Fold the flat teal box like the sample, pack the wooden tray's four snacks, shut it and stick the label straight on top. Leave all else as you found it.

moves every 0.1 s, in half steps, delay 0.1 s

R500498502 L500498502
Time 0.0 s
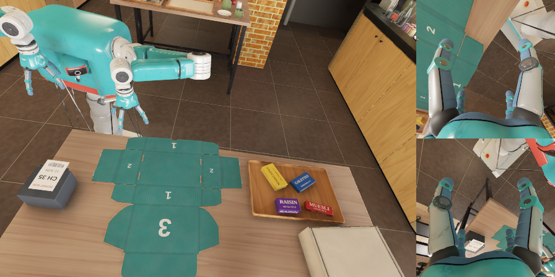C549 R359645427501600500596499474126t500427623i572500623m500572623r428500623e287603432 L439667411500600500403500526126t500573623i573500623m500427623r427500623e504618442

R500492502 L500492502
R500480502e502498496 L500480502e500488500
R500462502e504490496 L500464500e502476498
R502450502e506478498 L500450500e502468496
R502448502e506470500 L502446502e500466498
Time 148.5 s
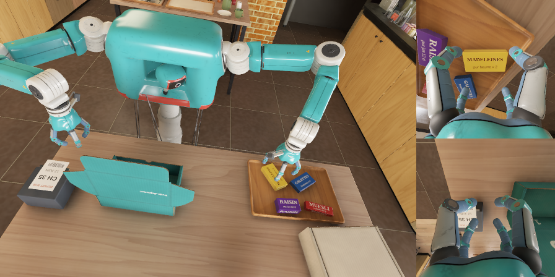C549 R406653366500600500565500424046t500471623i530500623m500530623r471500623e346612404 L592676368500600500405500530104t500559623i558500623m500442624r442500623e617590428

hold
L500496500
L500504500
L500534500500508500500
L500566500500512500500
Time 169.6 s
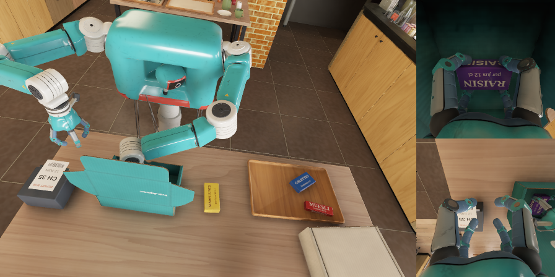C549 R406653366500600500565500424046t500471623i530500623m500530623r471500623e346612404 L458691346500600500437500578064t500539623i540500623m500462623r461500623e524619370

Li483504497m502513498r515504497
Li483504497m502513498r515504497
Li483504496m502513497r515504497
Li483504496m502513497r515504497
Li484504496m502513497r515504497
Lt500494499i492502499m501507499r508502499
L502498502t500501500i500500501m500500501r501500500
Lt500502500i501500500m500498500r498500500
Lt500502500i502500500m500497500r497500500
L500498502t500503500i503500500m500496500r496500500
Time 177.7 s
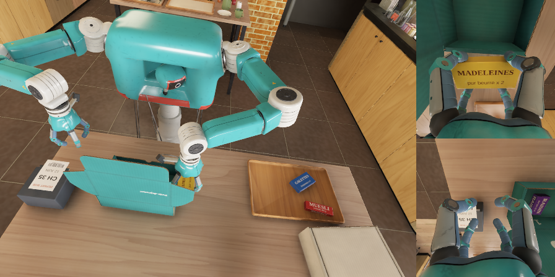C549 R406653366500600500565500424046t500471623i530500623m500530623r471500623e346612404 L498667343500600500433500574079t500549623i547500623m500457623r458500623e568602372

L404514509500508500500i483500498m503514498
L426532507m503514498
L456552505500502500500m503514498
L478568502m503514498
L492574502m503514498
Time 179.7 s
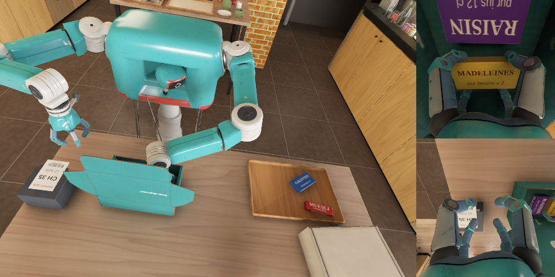C549 R406653366500600500565500424046t500471623i530500623m500530623r471500623e346612404 L478692344500600500437500577083t500551623i549500623m500455623r456500623e544618368

Lt500510500i509500500m500487500r486500500
Lt500506500
L502488502t500502500i505500500m500492500r491500500
L502446500i501500500
L504402500
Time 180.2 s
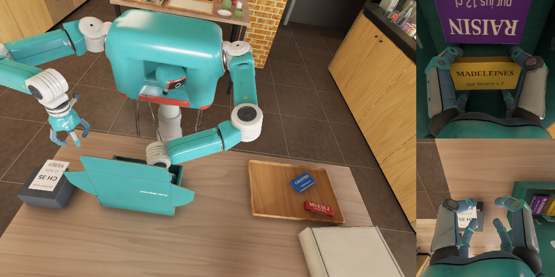C549 R406653366500600500565500424046t500471623i530500623m500530623r471500623e346612404 L478691344500600500437500577102t500558623i557500623m500443623r443500623e544615368

L516394502
L538410501
L572438497
L600462494500502500500
L618480494
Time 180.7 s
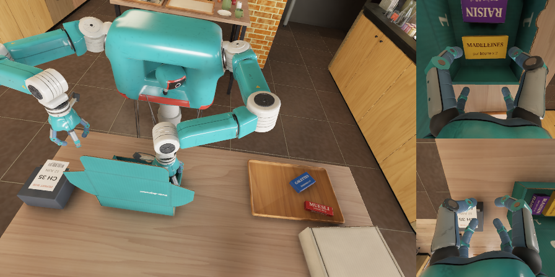C549 R406653366500600500565500424046t500471623i530500623m500530623r471500623e346612404 L489668343500600500437500577101t500557623i557500623m500443623r443500623e560603369

L626488494500498500500
L628490496500492500500
L626490500500484500500
L624492506500468500500e593480559
L624494512500450498500
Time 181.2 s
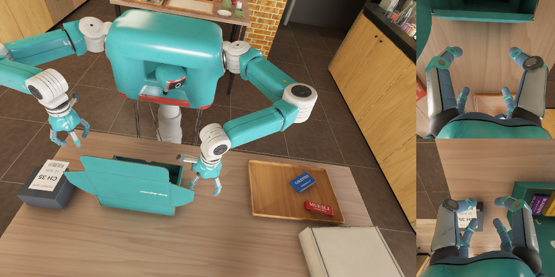C549 R406653366500600500565500424046t500471623i530500623m500530623r471500623e346612404 L523666342499600500430500571101t500557623i557500623m500443623r443500623e588599382

L622496520502432498500
L624500526502418500500
L624500528500412500500
L622498528500408498500
L620498528502408500500
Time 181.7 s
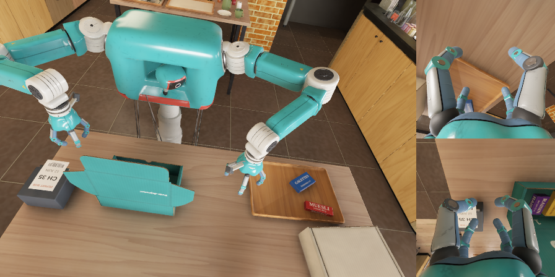C549 R406653366500600500565500424046t500471623i530500623m500530623r471500623e346612404 L554666348500600500401500517101t500557623i557500623m500443623r443500623e604596399

L622500528502408500500
L622498528500408500500
L622498528500408500500
L622498528500408500500
L620502528502410500500
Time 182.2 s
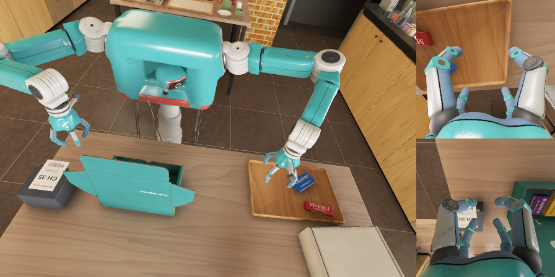C549 R406653366500600500565500424046t500471623i530500623m500530623r471500623e346612404 L590666356499600500429499429101t500557623i557500623m500443623r443500623e615590423

L616510526502424500500
L606520524500444498500
L594536523500468498500
L580544519500488500500
L546534509
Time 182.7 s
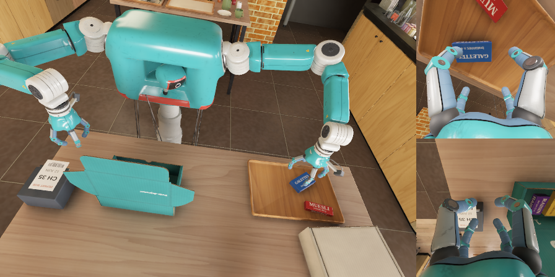C549 R406652366500600500565500424046t500471623i530500623m500530623r471500623e346612404 L617671362500600500475500403101t500557623i557500623m500443623r443500623e617589430

L516520504
hold
hold
hold
L500536502e498506484
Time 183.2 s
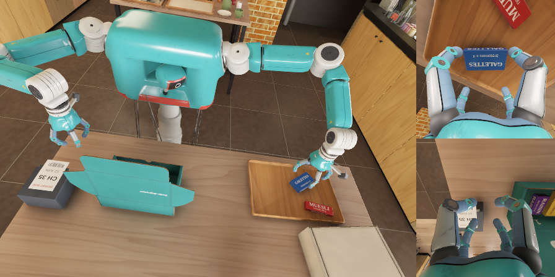C549 R406653366500600500565500424046t500471623i530500623m500530623r471500623e346612404 L623677364500600500475500403101t500557623i557500623m500443623r443500623e617591429

L500572502500498500500
L500574500
L502558504
L500528504
L500506502
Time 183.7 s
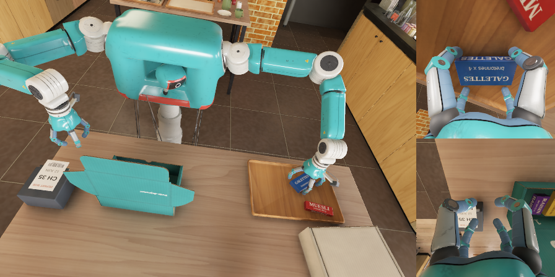C549 R406653366500600500565500424046t500471623i530500623m500530623r471500623e346612404 L623693364499600501476500403101t500557623i557500623m500443623r443500623e617597423

hold
Lt500495500i496500500m500504500r504500500
Lt500487500i489500500m500512500r512500500
Li489500500
Li488500500m500512500r512500500
Lt500496500i488500500m500512500r512500500
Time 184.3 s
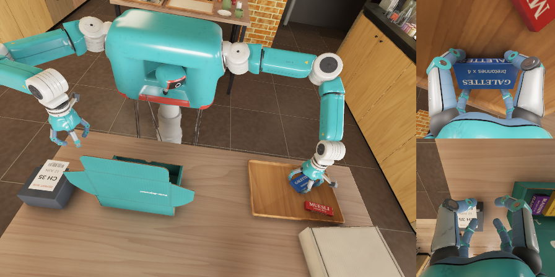C549 R406653366500600500565500424046t500471623i530500623m500530623r471500623e346612404 L623693364500600500476500403083t500547623i550500623m500451623r451500623e617597423

L500498502t500509500i492500500m500512500r499500500
Lt500505500i497500500m500503500r503500500
Lt500498500i491500499m500507499r508500499
Lt500491499i484500497m500515497r516500497
Li483500497
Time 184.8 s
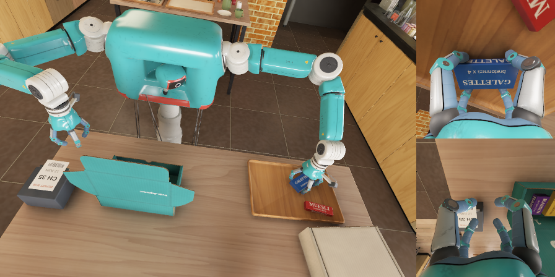C549 R406653366500600500565500424046t500471623i530500623m500530623r471500623e346612404 L623693364500600500476500403079t500549624i546500623m500457623r457500623e617597423

hold
hold
Lr511500499
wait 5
L500494502
L498476502
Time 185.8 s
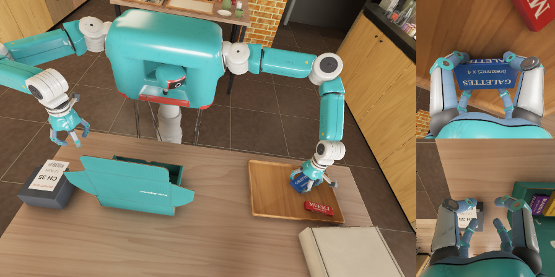C549 R406653366500600500565500424046t500471623i530500623m500530623r471500623e346612404 L623693364500600500476500403076t500547623i545500623m500458623r459500623e617597423

L496452500
L492426500
L488416502
L492444504
L496478502
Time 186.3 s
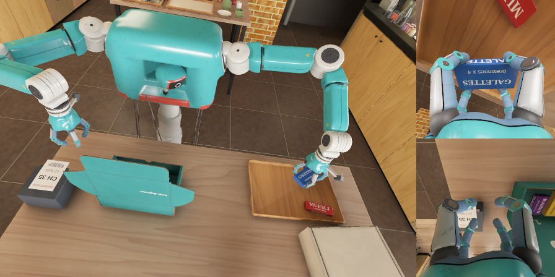C549 R406653366500600500565500424046t500471623i530500623m500530623r471500623e346612404 L621679364500600500476500403076t500547623i545500623m500458623r459500623e617591428

L500496500500500500500
L500498500
L494494500m501514498
L464470493500502500500m501514498
L430446483500510500500m502514498
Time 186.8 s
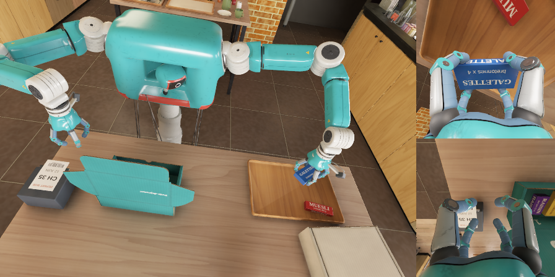C549 R406653366500600500565500424046t500471623i530500623m500530623r471500623e346612404 L620677364500600500476500403076t500547623i545500623m500458623r459500623e617590429

L406450479500530500500m502513498
L394470476500554500500m502513498
L386486472500574500500m502513498
L384494472500584500500m502513498
L380498472500588500500m502513498e479514434
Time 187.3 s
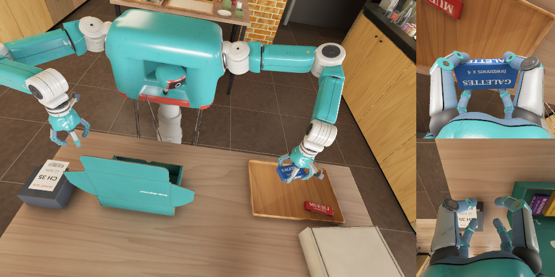C549 R406652366500600500565500424046t500471623i530500623m500530623r471500623e346612404 L596667358500600500442500418076t500547623i545500623m500458623r460500623e616590424

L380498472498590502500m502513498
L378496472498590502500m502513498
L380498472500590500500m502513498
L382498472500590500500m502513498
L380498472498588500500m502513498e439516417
